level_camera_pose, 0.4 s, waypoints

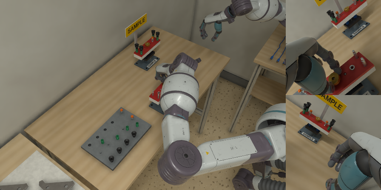R 364 884 1210, 0 100 0, -80 0 59, 28, tips 21 34 153, 34 82 155, 9 82 154. L 110 973 935, 0 100 1, 69 1 -73, 1, tips 6 -42 153, 38 -73 155, 9 -55 88. Camera 1123, 0 75 66, 100 0 0
R591721552500600500420500559028t500500500i500500500m500500500 L528743484500600501569501427001t500500500i500500500m500500500

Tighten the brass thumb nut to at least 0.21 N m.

R591721552500600500420500559029 L527744484500600501569501427004t495503500i503497500m500500499
